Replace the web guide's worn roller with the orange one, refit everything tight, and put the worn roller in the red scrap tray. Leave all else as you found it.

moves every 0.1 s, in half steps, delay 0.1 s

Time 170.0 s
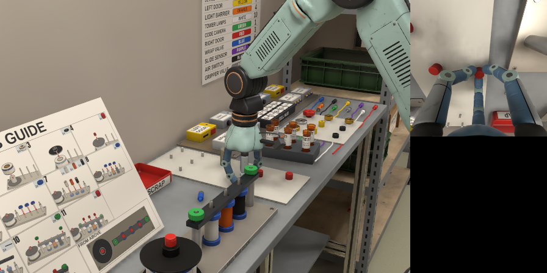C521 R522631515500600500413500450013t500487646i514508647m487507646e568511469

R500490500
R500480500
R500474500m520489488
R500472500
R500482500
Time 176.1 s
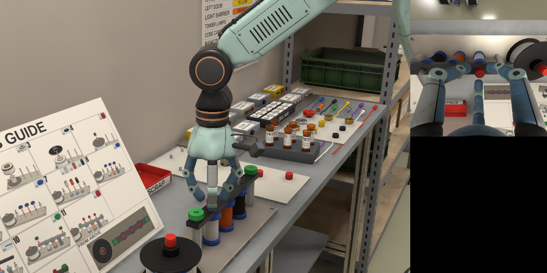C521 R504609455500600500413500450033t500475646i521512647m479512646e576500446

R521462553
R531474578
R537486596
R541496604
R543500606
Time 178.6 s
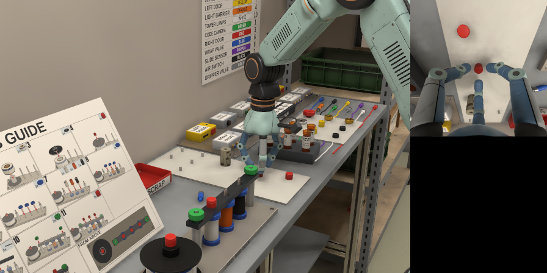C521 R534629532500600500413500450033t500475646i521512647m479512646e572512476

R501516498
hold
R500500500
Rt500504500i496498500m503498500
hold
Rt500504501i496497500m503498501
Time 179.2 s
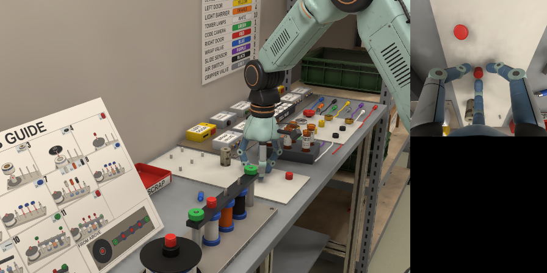C521 R534631532500600500413500450030t500477646i520511647m480512646e571513477

Rt500504501i496497500m503498501
Rt500505500i496497500m504498500
Rt500506500i495498500m505497500
Rt500506500i495498500m505497500
Rt500505500i495497500m505497500
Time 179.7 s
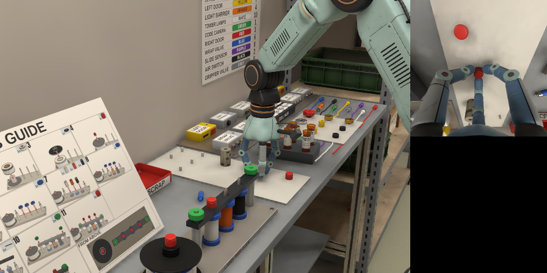C521 R534631532500600500413500450018t500484647i515508647m485509647e571513477

Rt500504498i494496497m505497497
Rt500510493i487492491m513492491
Rt500516490i479488485m520488486
Rt500517490m521488486
Rm520489487
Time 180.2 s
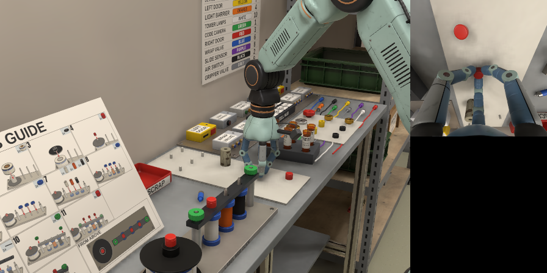C521 R534631532500600500413500450013t500486646i512507646m487507646e571513477

R500490500
R500480500i481488487
R500474500
R500474500
R500482500
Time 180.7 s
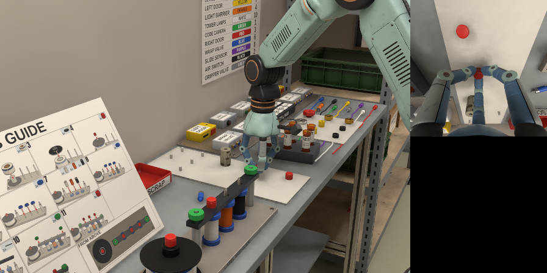C521 R534627532500600500413500450012t500486646i511507646m487508646e572512475

hold
hold
R500500500
R500496500i482487487m519488487
R500482500
R499464496
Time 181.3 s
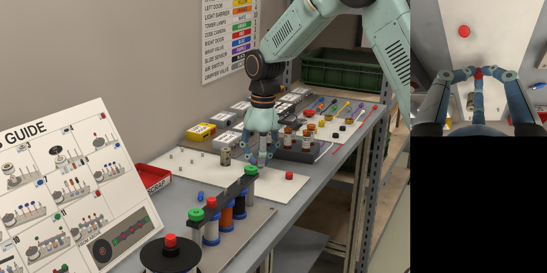C521 R534624532500600500413500450012t500486646i512507646m487508646e573510474

R494442482
R486422465
R477422438
R467434413498500499500
R461452397
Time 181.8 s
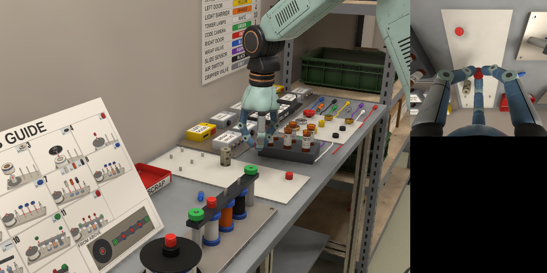C521 R531609524500600501413500450012t500486646i512507646m487507646e578504464

R459472388
R456486383
R456496383
R457500381498500499500
R458502384
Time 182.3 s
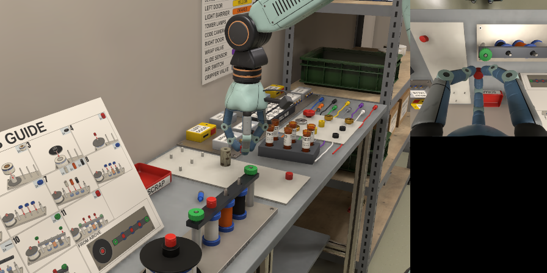C521 R520601494500600501413500451012t500486646i512507646m487507646e584499450

R461506395
R467512411
R477520438
R487526463
R493518486
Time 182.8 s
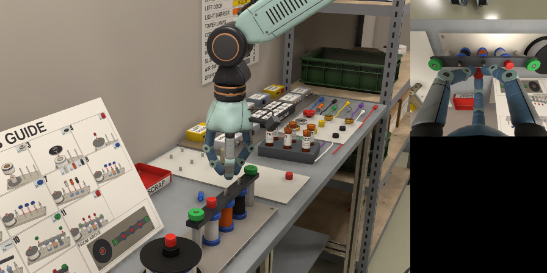C521 R511604467500600501413500450012t500486646i512507646m487507646e583498446

R499506496498500499500
hold
hold
R499510502t500517491i481486487m520487487
R498518501t500518490i480486485m520486486
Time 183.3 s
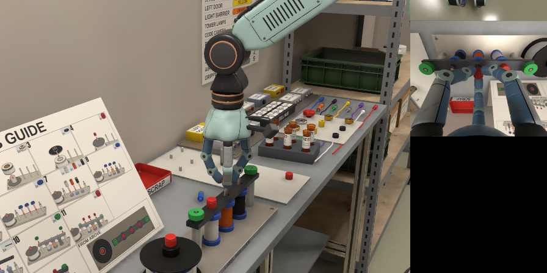C521 R511605466500600500413500450012t500486646i512507646m487507646e582499446

R498522499m521486486
R500522500
R502516501
R500510500
R500508500
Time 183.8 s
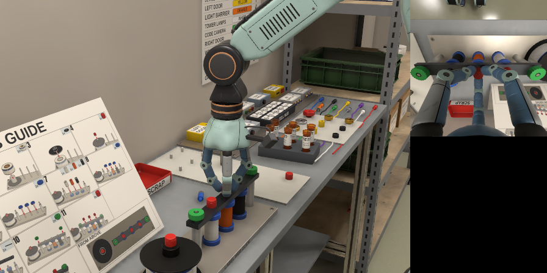C521 R511610466500600500413500450012t500486646i512506646m487507645e579500447

R500510500
hold
hold
R500506500
R500504500
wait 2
R500500500
R500496500
hold
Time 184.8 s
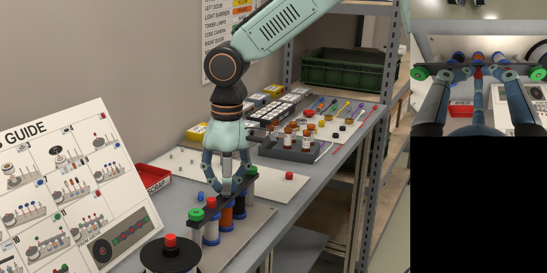C521 R510611466500600500413500450012t500486646i512506645m487507645e579500447

hold
Rt500514492i485489490m516490490
Rt500505498i495496497m506496497
Rt500499500i501501500m499500500
Rt500497500i502502500m497502500
Rt500495500i504502500m496502500
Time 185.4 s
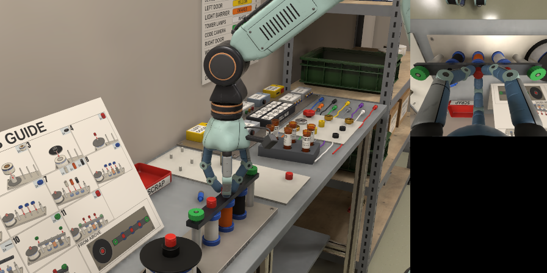C521 R510610466500600500413500450016t500484647i514507646m486508646e579500447

Rt500492500i507504500m493504500
hold
hold
R500498500
R501486502m500501501
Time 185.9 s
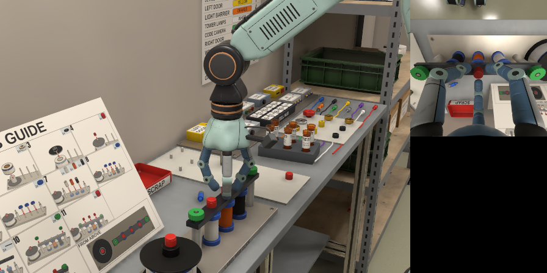C521 R510610466500600500413500450032t500476647i520511646m479512646e579500447

R504470507
R518462527
R534464550
R551474573
R560488588500500500500
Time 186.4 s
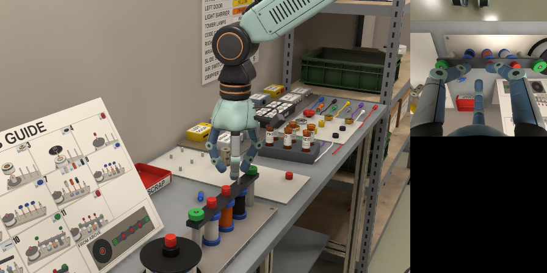C521 R516602474500600500413500450033t500475647i521512646m479513647e585498446

R565496593
R566502596
R566506596
R567512598
R566518596
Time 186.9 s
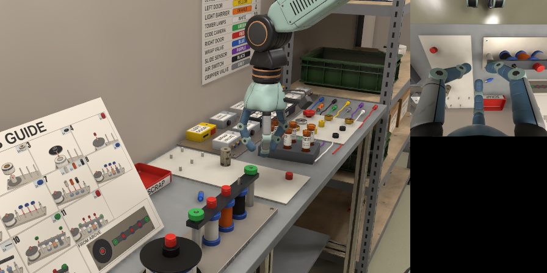C521 R535602503500600499413499450033t500475647i521512646m479513647e588498449

R565526593
R562542588
R555556581
R544566563
R529568541504500501500
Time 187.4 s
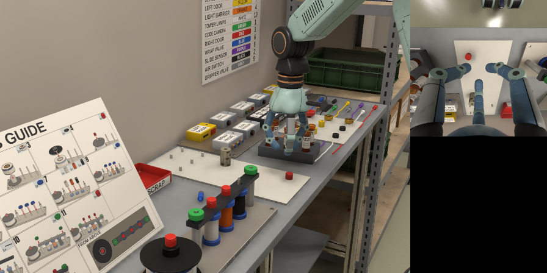C521 R551614525500600499413500450033t500475647i521512646m479513647e583502463

R515558521
R506542508
R501522502501500498500
R500508500
hold
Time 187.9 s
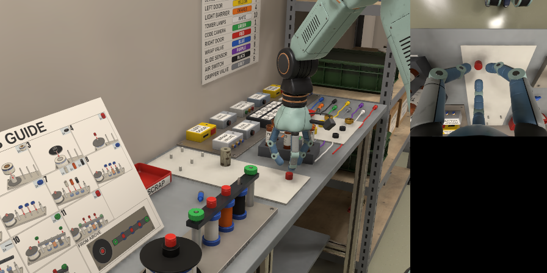C521 R553624528500600500413500450033t500475647i521512646m479513647e581505469

R500500500
R500502500
R500516500
R500530500
R500534500
R500528500
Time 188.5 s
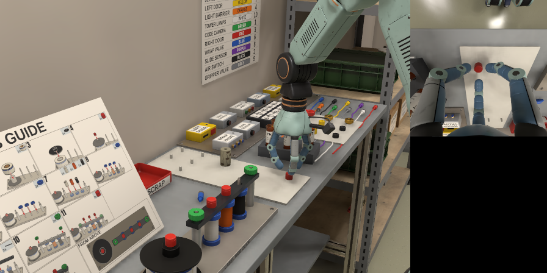C521 R553627528500600500413500450033t500475647i521512646m479513647e580506471

R500518500
hold
hold
Rt500505500i496498501m505497500
hold
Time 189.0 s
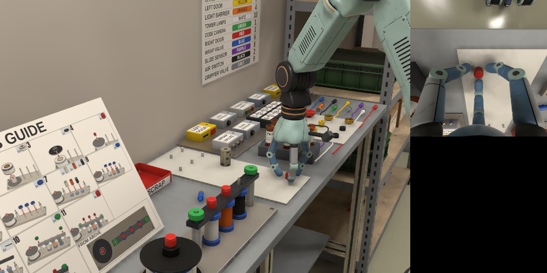C521 R552631528500600500413500450031t500476647i520511646m480512647e578508473

Rt500505500i496498500m505497500
Rt500505500i495497500m505497500
Rt500505500i495497500m505497500
Rt500505500i495497500m505497500
Rt500503500i494497499m503498499
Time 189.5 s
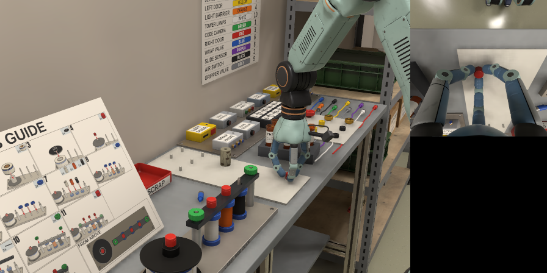C521 R552631528500600500413500450017t500484647i515508647m486508647e578508473

Rt500506497i491495495m508495495
Rt500512494i484491490m516490490
Rt500517490i478488485m522487485
R500498500i480488486
R500490500
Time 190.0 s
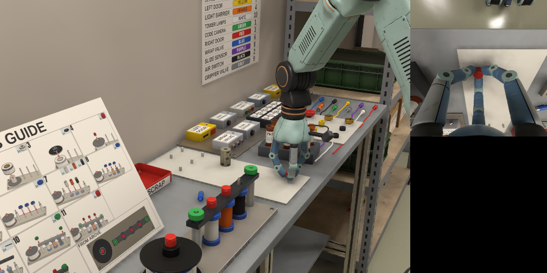C521 R552631528500600500413500450012t500486646i512507646m488507646e579508473

R500480500
R500474500i481488487
R500472500
R500482500
hold
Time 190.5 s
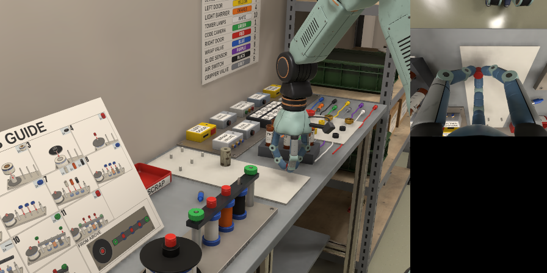C521 R552625528500600500413500450012t500486646i511507646m488507646e580506470

hold
R500486500
R499466498i482487487
R494446490
R485430479
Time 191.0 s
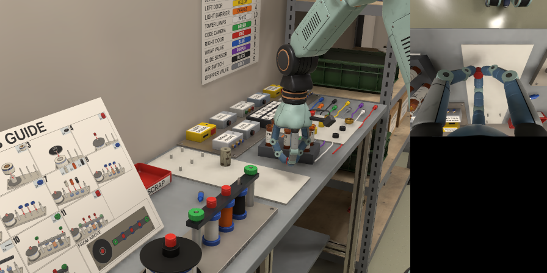C521 R552618527500600500413500450012t500485646i512507646m488507646e582503465

R469426459
R456430439
R445446424
R438466414
R433484408
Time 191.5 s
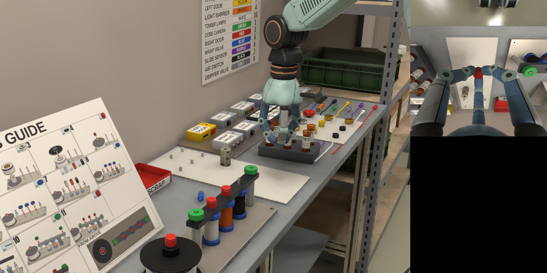C521 R542603513500600501413501451012t500485646i512507646m488507646e586499453

R433494408
R432500406
R433502408
R441508416
R452514432
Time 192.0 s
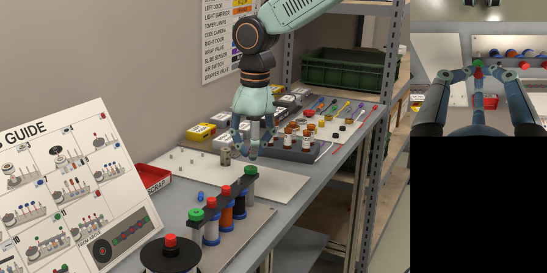C521 R524601488500600501413501451012t500485646i512507646m488507646e588497447

R468520455
R481524477
R492518490t500514493i485489491m517489489
Rt500512494i489490493m514490491
R500500500
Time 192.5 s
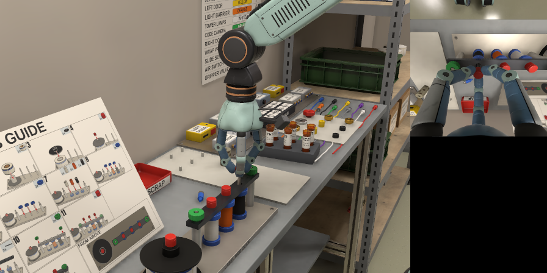C521 R518606479500600500413500451012t500485646i512507646m488507646e585498447

Ri488491492
R500502500i486491492
R500510500t500514493i485490490m516490490
R499516502i484490490m516489490
R499520502m517489489
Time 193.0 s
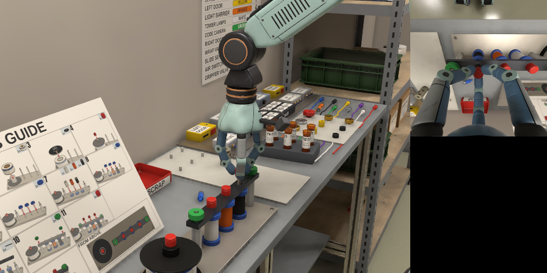C521 R518607479500600500413500450012t500485646i513506646m488507646e584498448

R500520500t500515492i484489490
R500516500i483489489m518488488
R500512500t500516492
R500508500t500516491i482488488
R500510500t500518490i480487486m520487486
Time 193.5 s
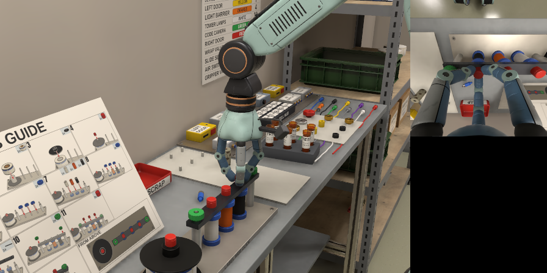C521 R518611479500600500413500450012t500485646i513506646m489507646e582499449

Rt500519489i479486485m521486485
hold
R500506500
R500504500
R500502500
hold
hold
R499500502
R499496502
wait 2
Rt500514493i483489490m516490490
Rt500505498i494496497m506496497
Rt500499500i501500500m499500500
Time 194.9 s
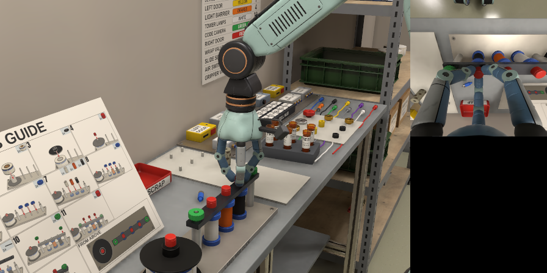C521 R518611479500600500413500450012t500485646i513506646m489507646e582499449

Rt500497500i502501500m497501500
Rt500495499i504502499m496502499
R500500500t500491500i507505499m491505500
Rt500494500i507505499
Ri504503500m495503501
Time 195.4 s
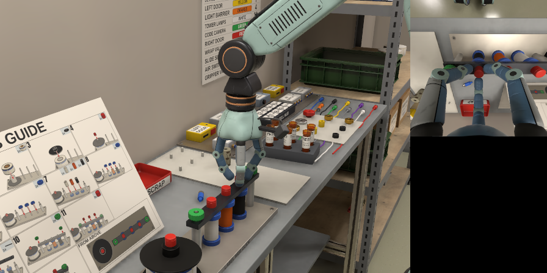C521 R517610479500600500413500450027t500477646i519510646m482510646e582499449

R500498500
R499484502
R500470508t500496500i503502500m496502500
R499462535
R497462567
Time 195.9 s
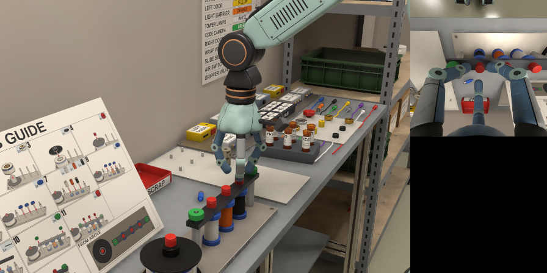C521 R517606481500600500413500450036t500474646i523513646m478513646e583499448

R494474595
R493488616
R492498624
R494502625
R494506625
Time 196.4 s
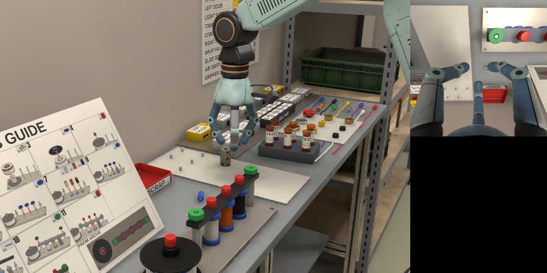C521 R515601513500600499413500451041t500472646i525514646m475514646e575504461

R493510622
R493520622
R494530616
R495544598
R495556573
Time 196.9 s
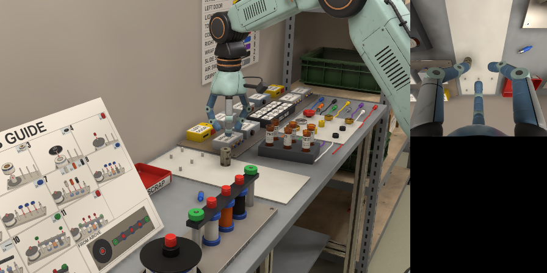C521 R514606542500600499413500451041t500472646i525514646m475514646e567516477

R497552543
R497542518
R499522504
R500508500
hold
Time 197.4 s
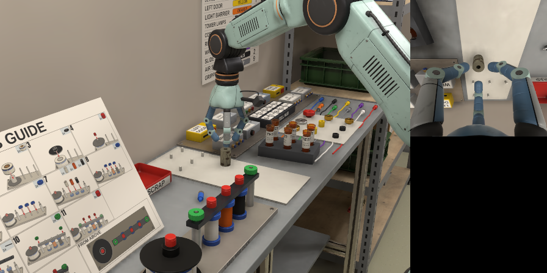C521 R513616550500600500413500451041t500472646i525514646m475514646e563524486

hold
R500510500
R500522500
R500532500
R500536500
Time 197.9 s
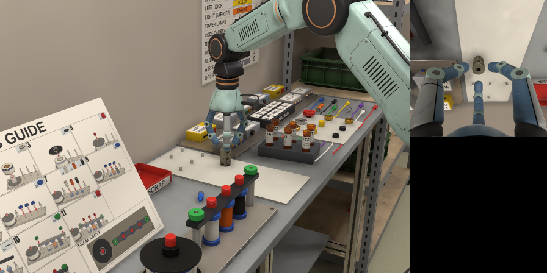C521 R513619550500600500413500451041t500472646i525514646m475514646e562525486

R500532500
R500524500
hold
hold
R500500500
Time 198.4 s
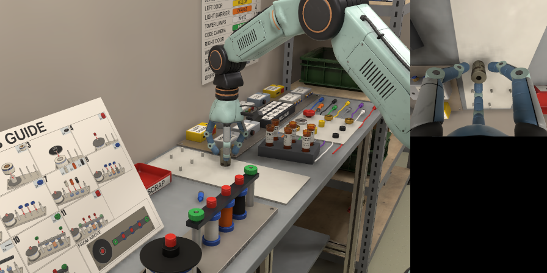C521 R513625550500600500413500451041t500472646i525514646m475514646e561527488

Rt500504500i497499500m504498500
hold
Rm504498500
Rt500504500i497498500m504498500
Rm504498500
Rt500504500i497498500m504498500
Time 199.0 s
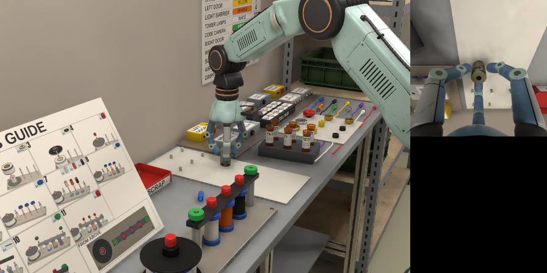C521 R513626550500600500413500451032t500476646i522513646m480512646e561527488

Rt500504500i497498500m504498500
Ri497498500m499500500
Rt500499501i497498501m499500500
Rt500503499i496498499m506496498
Rt500510495i489494494m514492493
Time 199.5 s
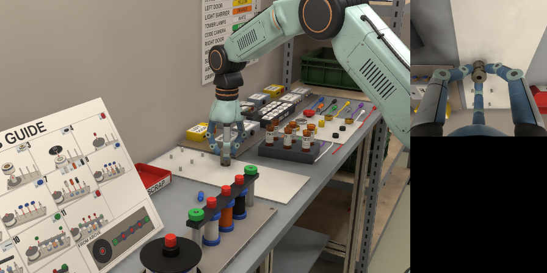C521 R513626550500600500413500451026t500479647i518510647m481511647e561527488

Rt500513494i486492492m517490492
R500494500m515491492
R500484500
R500474500
R500468500
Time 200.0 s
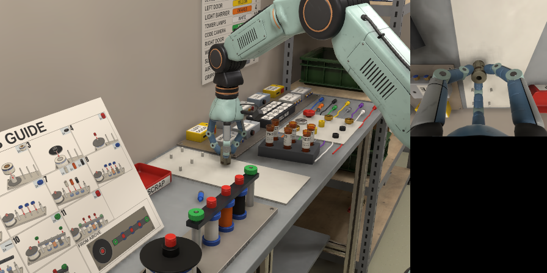C521 R513624550500600500413500451022t500481646i517510646m483509646e561527487

R500474500i487492493
hold
R500498500
hold
hold
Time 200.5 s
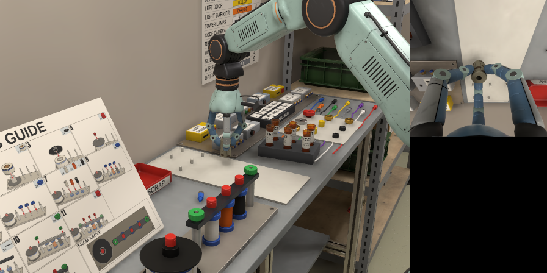C521 R513619550500600500413500451022t500481646i517510646m483509646e562525486

R498486499
R495470497
R484452490
R470442482
R445446467
